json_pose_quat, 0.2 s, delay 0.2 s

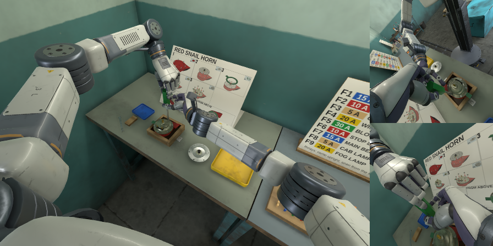R 598 322 165, -4 95 -31, 100 4 0, 19, tips 15 23 124, 15 69 125, 7 45 64, -10 43 56, -22 42 51. L 596 326 207, 0 0 -100, 50 87 0, 13, tips 15 -26 124, 16 -65 126, 6 -44 74, -10 -40 66, -22 -39 60. Base. Head 24 48. Camera 122 32 645, 61 27 -74, 41 -91 0
{"right": {"position": [0.598, 0.322, 0.165], "rotation": [0.424, -0.562, -0.583, -0.406], "gripper": 0.019, "thumb": [0.015, 0.023, 0.124], "index": [0.015, 0.069, 0.125], "middle": [0.007, 0.045, 0.064], "ring": [-0.010, 0.043, 0.056], "little": [-0.022, 0.042, 0.051]}, "left": {"position": [0.596, 0.326, 0.207], "rotation": [0.000, 0.257, 0.966, -0.002], "gripper": 0.013, "thumb": [0.015, -0.026, 0.124], "index": [0.016, -0.065, 0.126], "middle": [0.006, -0.044, 0.074], "ring": [-0.010, -0.040, 0.066], "little": [-0.022, -0.039, 0.060]}, "base": [0.000, 0.000, 0.000], "head": [0.420, 0.838]}

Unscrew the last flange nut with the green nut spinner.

{"right": {"gripper": 0.023, "thumb": [0.015, 0.021, 0.124], "index": [0.015, 0.073, 0.125], "middle": [0.007, 0.045, 0.072], "ring": [-0.010, 0.039, 0.064], "little": [-0.021, 0.040, 0.057]}, "left": {"gripper": 0.000, "thumb": [0.016, -0.038, 0.121], "index": [0.017, -0.052, 0.122], "middle": [0.006, -0.044, 0.071], "ring": [-0.010, -0.040, 0.063], "little": [-0.021, -0.039, 0.057]}, "head": [0.418, 0.837]}
